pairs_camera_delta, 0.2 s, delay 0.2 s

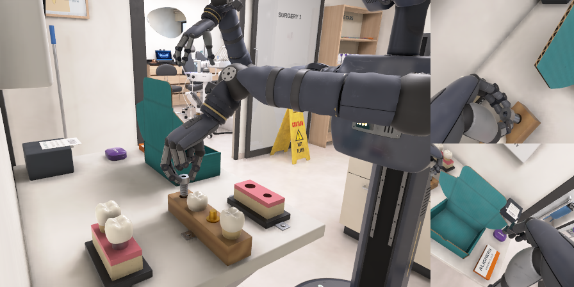R -56 -262 981, -2 95 30, -79 16 -59, 96, tips 15 -12 123, 21 106 124, 4 106 125, -13 107 122, -28 104 102. L -66 67 648, -2 95 30, 94 -8 33, 16, tips 15 -31 124, 24 -63 125, 6 -61 125, -10 -41 57, -21 -41 52. Camera 346, 2 -95 -30

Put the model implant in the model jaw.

R: position x=+0 y=+0 z=+0 rotation rx=+0.0 ry=+0.1 rz=+0.0 | L: position x=+62 y=-27 z=-13 rotation rx=+0.0 ry=+0.0 rz=-0.1 grip=-15 thumb thumb_x=+2 thumb_y=-21 thumb_z=-8 index index_x=-2 index_y=+11 index_z=-4 middle middle_x=+0 middle_y=+8 middle_z=-4 ring ring_x=+0 ring_y=-1 ring_z=-1 little little_x=+0 little_y=+0 little_z=-1
